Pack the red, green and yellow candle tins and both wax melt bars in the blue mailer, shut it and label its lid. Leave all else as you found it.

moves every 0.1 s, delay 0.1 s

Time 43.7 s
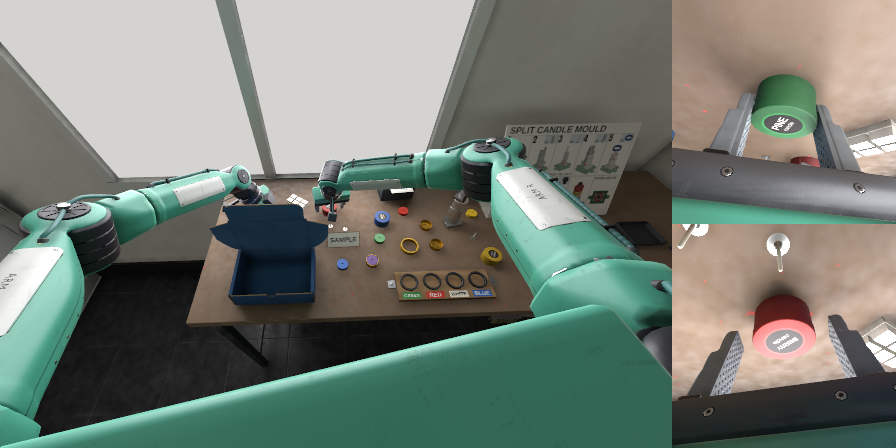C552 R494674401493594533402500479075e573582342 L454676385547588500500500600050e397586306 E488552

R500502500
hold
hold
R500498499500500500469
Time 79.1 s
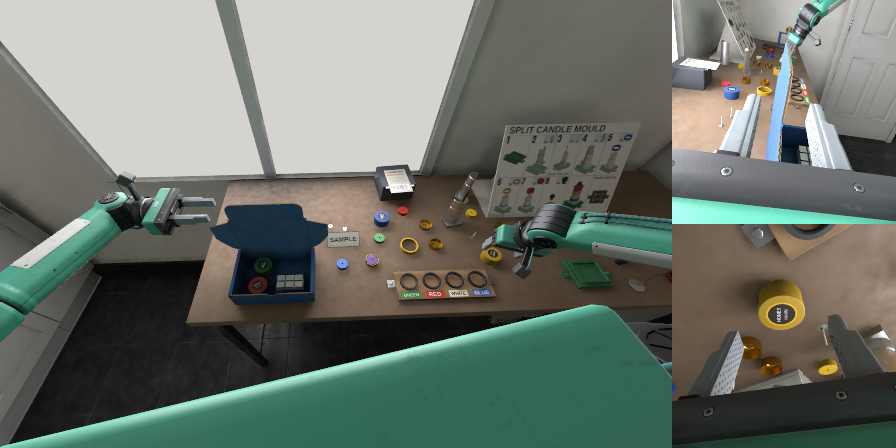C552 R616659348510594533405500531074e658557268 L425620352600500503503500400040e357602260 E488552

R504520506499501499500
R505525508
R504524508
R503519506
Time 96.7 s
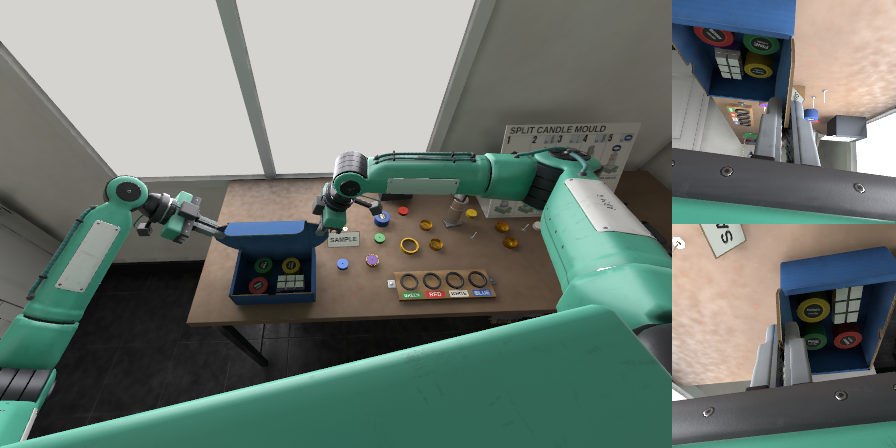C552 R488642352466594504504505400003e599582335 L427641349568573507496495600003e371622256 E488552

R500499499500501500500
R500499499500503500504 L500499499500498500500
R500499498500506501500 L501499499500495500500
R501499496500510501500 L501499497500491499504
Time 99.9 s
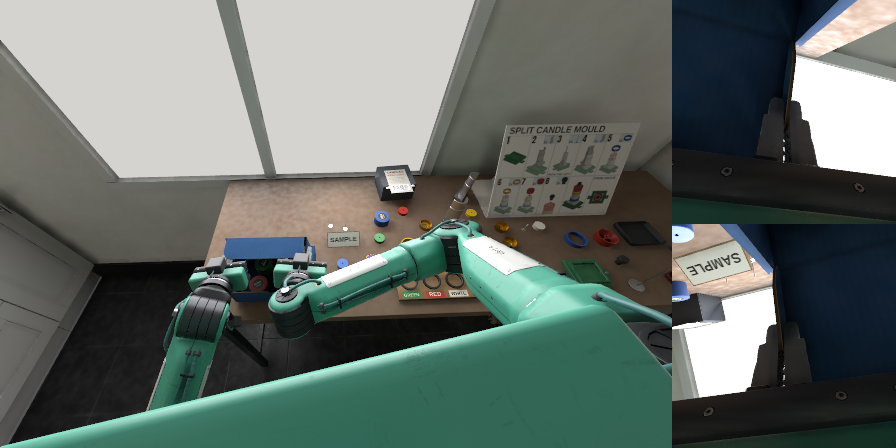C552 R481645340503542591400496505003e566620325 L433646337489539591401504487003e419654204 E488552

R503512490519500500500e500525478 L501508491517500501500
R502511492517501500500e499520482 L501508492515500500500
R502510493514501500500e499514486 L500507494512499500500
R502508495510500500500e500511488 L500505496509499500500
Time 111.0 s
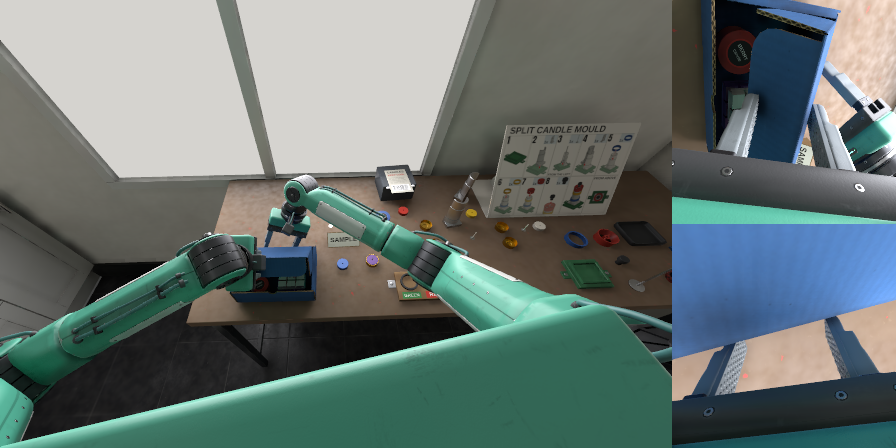C552 R456670356461588474409460498069e555628317 L451646329499588547498453588044e371619262 E488552

L501519500
L501516499
L501513499
L501509500
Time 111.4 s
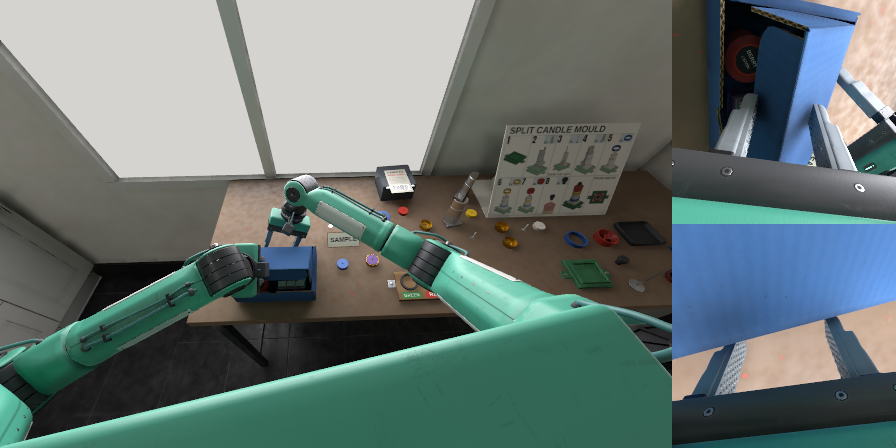C552 R456670356461588474409460498069e555628318 L451653329499588547498453588045e372622260 E488552

hold
hold
hold
L501502499498500500500
L501504498495500500500
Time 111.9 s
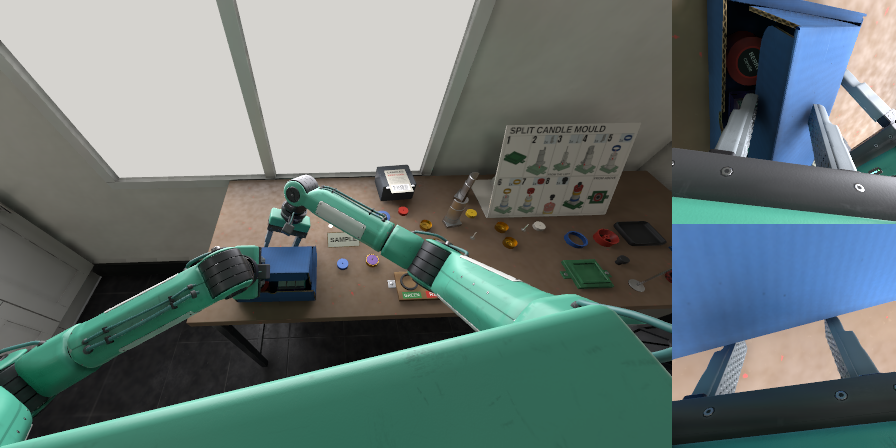C552 R456670356461588474409460498069e555628318 L451655329499588547498453588045e372622259 E488552

L501505497493500500500
L501506496492500500500
L501506496491500500500
L501505496491500500500
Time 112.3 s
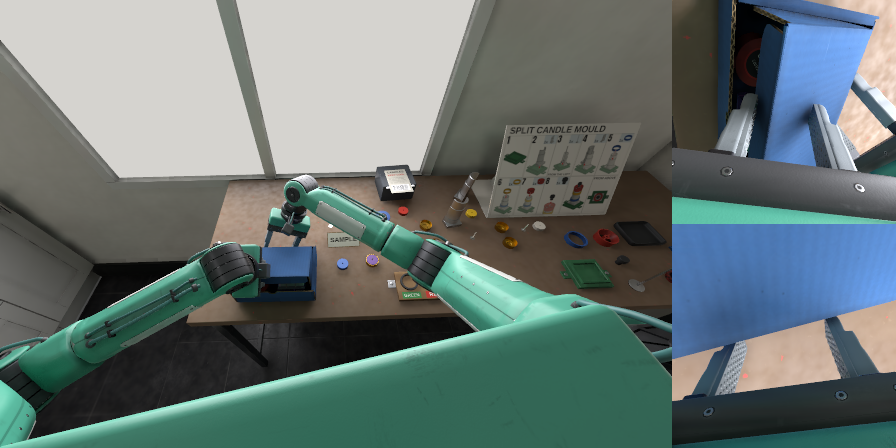C552 R456670356461588474409460498069e555628317 L451656328499592540498460592045e373622260 E488552

L501504496492500500508
L501504495492500500500
L501502494493500500509
L501502493493500500500
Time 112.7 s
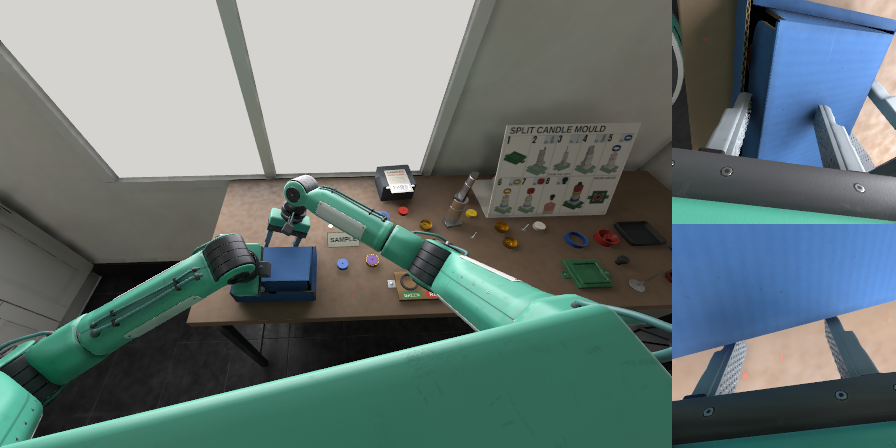C552 R456670356461588474409460498069e555628317 L451658327499596529497471596055e374622262 E488552

R501499499 L501501493493500500508
L500501493493500500500
L500501494494500500500
L501504496
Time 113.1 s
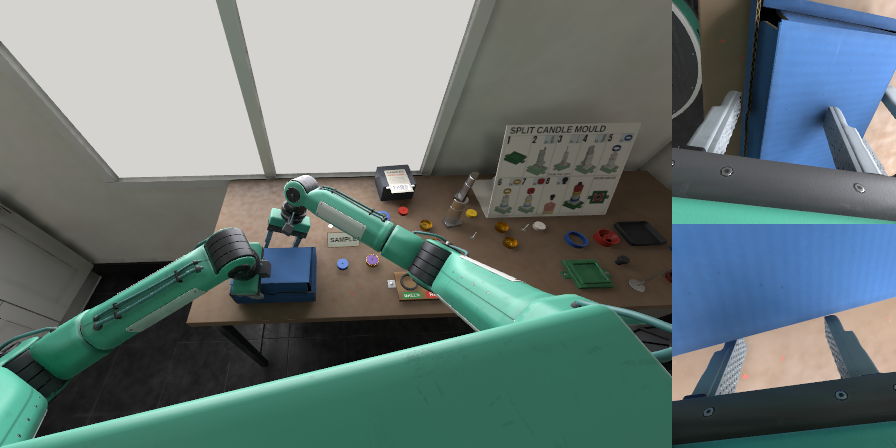C552 R456670355461588474409460498069e555628317 L451659324500598520497480598072e375622264 E488552

L501505498
L501506499
L501506499
L501507499
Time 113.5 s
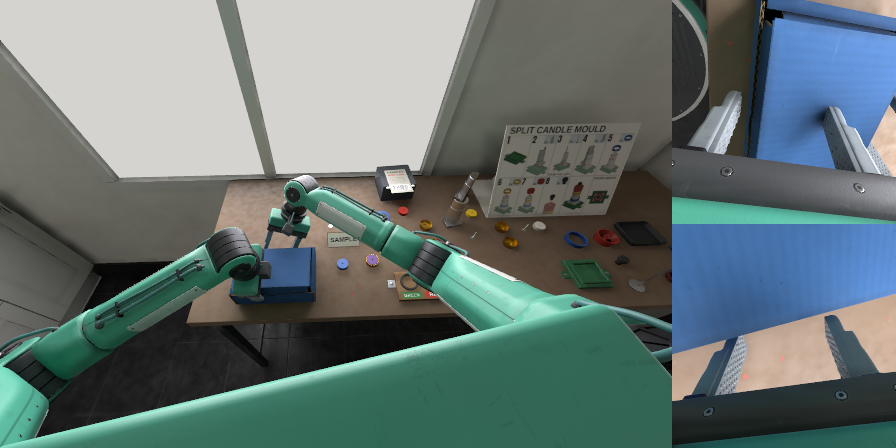C552 R457670356461588474409460498069e555628317 L451660324500598518497482598072e375622263 E488552

L501507500
L501507500
L501506500
L501505499
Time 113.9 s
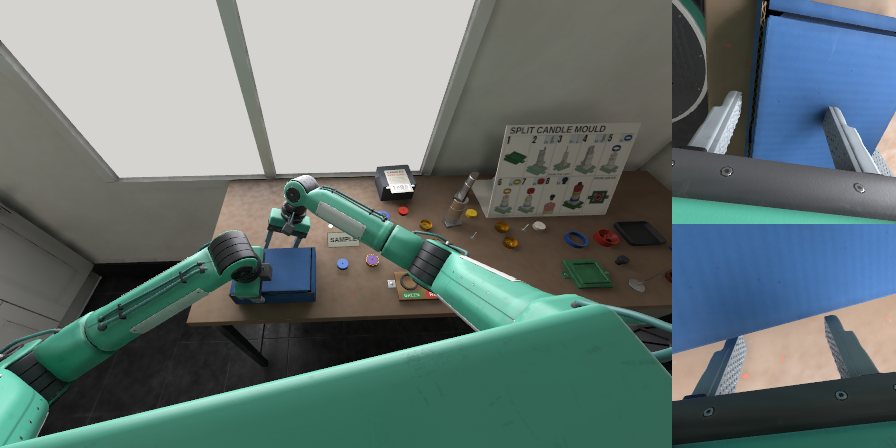C552 R457670356461588474409460498069e555628317 L451663324500598518497482598072e375623263 E488552

L501504499
L501504500
L501504500
L501504499
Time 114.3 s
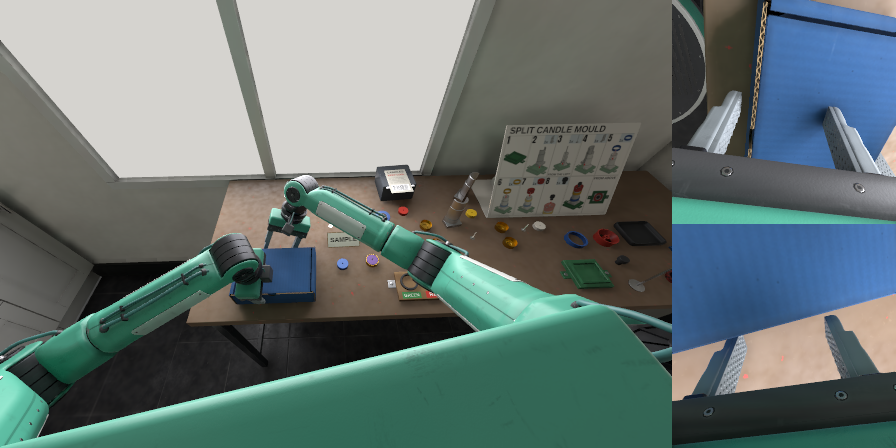C552 R456670356461588474409460498069e555628317 L451665323500598518497482598071e375623262 E488552

L501506499
L501499500500500500500
L501499500499500500500
hold
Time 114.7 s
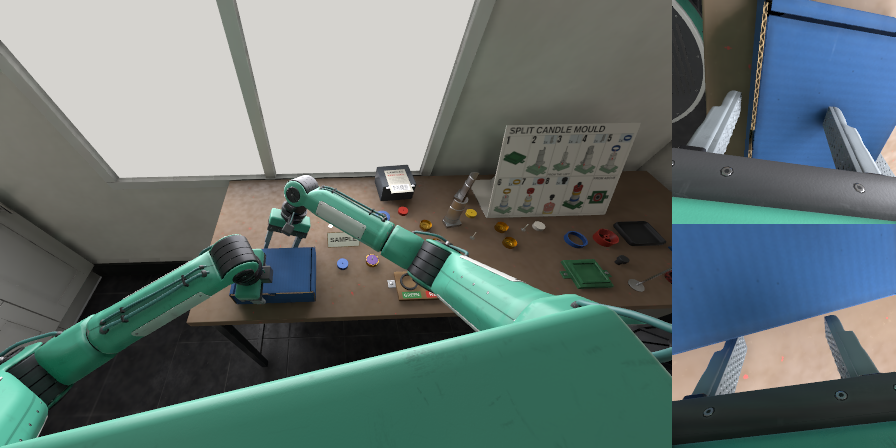C552 R456670356461588474409460498069e555628318 L451665324499598519497481598072e375624262 E488552

hold
hold
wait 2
L501499499
L501496499
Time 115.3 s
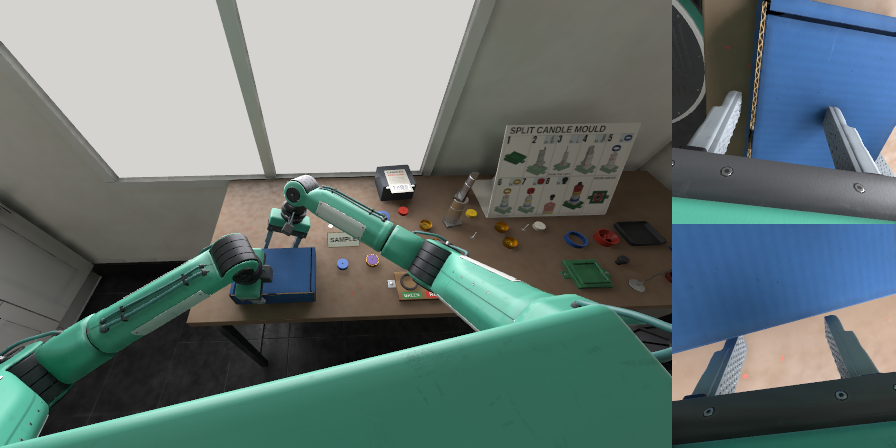C552 R456670356461588474409460498069e555628317 L451665324500598518497482598072e375623262 E488552

L501492499502500500500
L501486500504500500500
L501482500505500500500
L500481500505500500500
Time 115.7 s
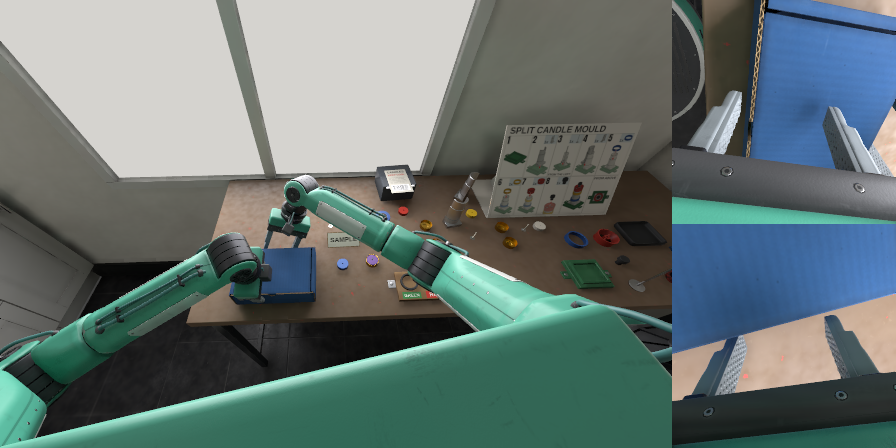C552 R457670355461588474409460498069e555628317 L451661324500598522497478598072e375623262 E488552

L500483499504500500500
L501487499503500501500
L501491499502500501500
L501495499
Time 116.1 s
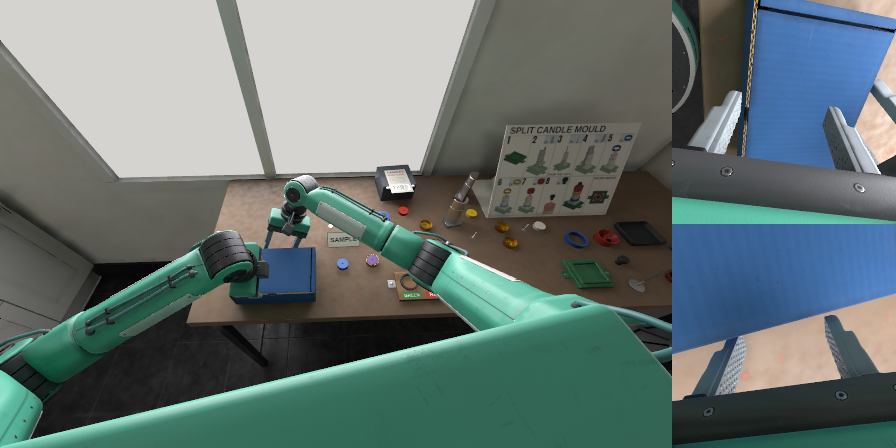C552 R457670355461588474409460498069e555628317 L451654324499596527497473596072e374621263 E488552

L500498500501500500500
hold
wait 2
L501499499
R502495501 L499500500499500499500
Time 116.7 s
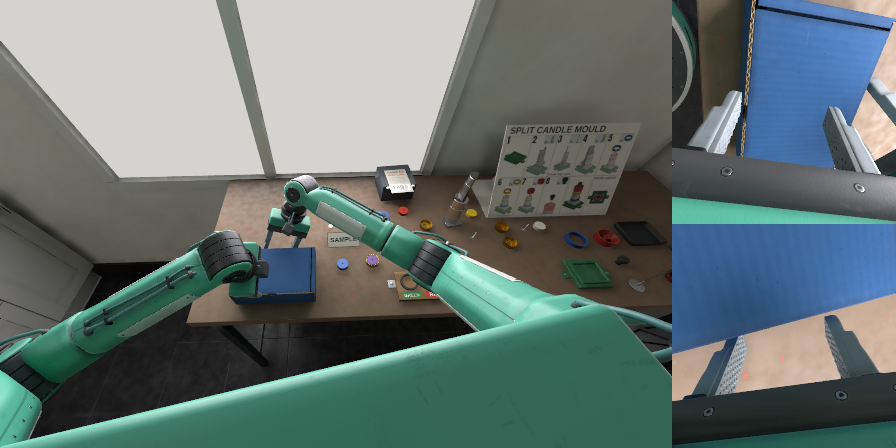C552 R457670355461588474409460498069e555628317 L451654324499596528497472596072e373621263 E488552

R505487504 L496500501499500497500
R512479509 L491501502497501495500
R520472513501499499500 L486502504496501493500
R526473515504495498500 L482503506495501491500
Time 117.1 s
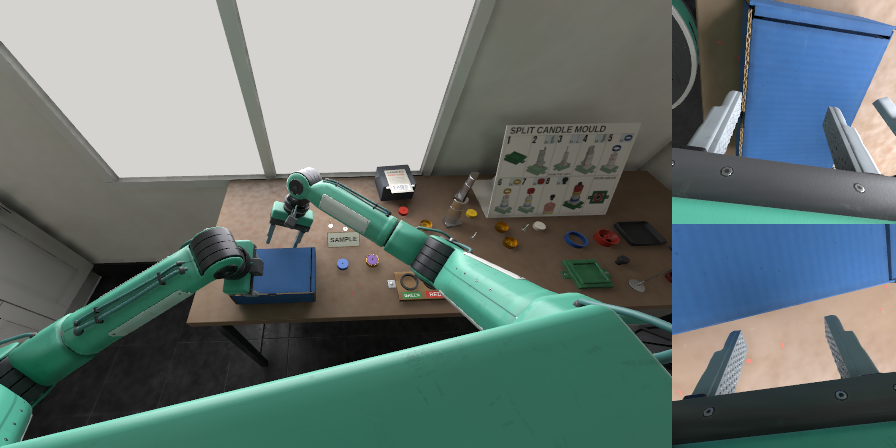C552 R460664358462588474409460498069e556627319 L448654325505597525497476597072e371620261 E488552

R527482513508490496500 L479503507494502489500
R529490512510487494497 L477503507493502488500
R530494512511487494500 L477503508494501488500
R532497512511487494500 L477503508494501488500
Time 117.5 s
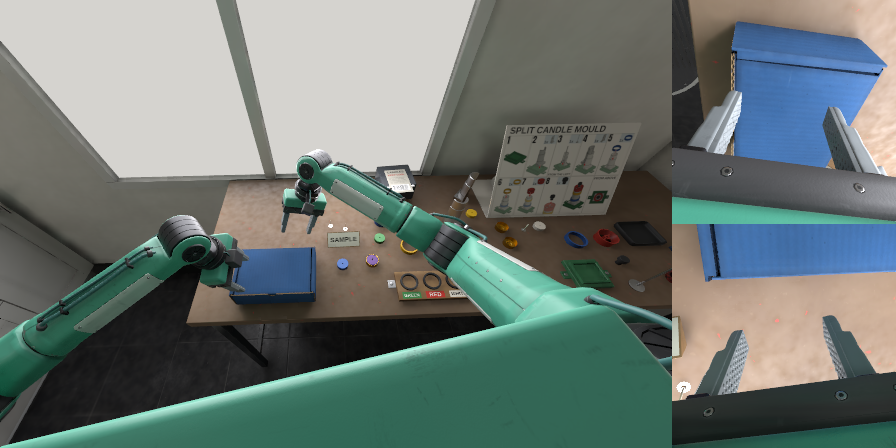C552 R472657365471594480408467480066e563621324 L438656328521597515496485599072e364616254 E488552

R533498511511486494500 L476503508493502488500
R533498512511486494497 L477504507493502488500
R533498512511486494500 L480505507494501489500
R532496512511486494500 L485508506495501491500
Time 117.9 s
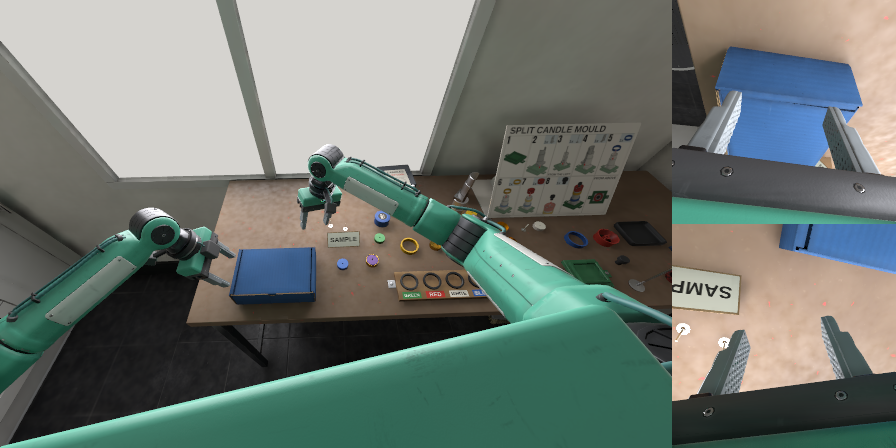C552 R485657370482598491412480457063e573617326 L428658332539592505496496600072e359612249 E488552

R532496512511486494500 L490515504497501494500
R532497512511487494497e524487503 L498519502
R532497512511487494500 L505519500
R532496513511487494500 L509515499
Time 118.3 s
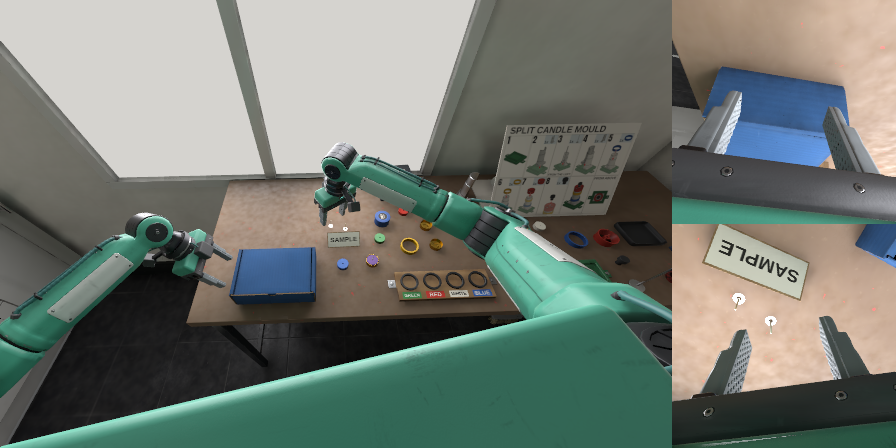C552 R499655375492600505422497438060e583612327 L425665333546589501497500600072e360614248 E488552

R532496512511486494500 L508510499
R532496512511486494496 L506505500
R531496513511487494500 L505502500
R531496513511487494500 L504501499
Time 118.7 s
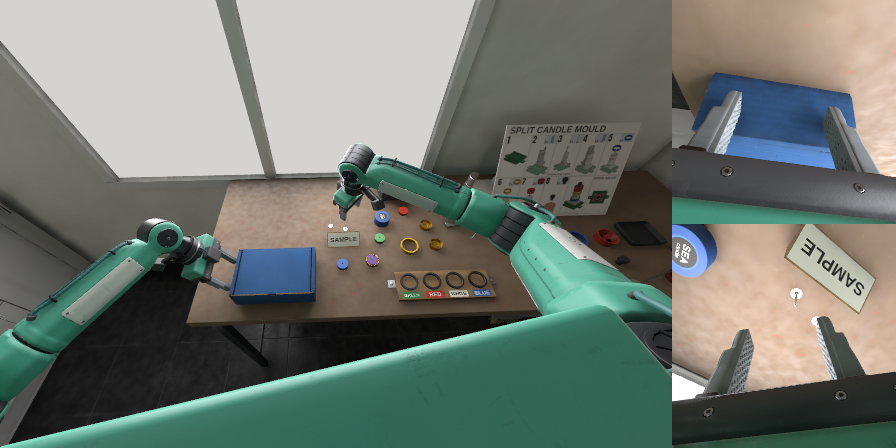C552 R512654381498598520436515424056e594608326 L427669334545589502497500600072e362616249 E488552

R531496513512486494500
R531496513512486494497
R531496512511487494500
R531495512511487494500
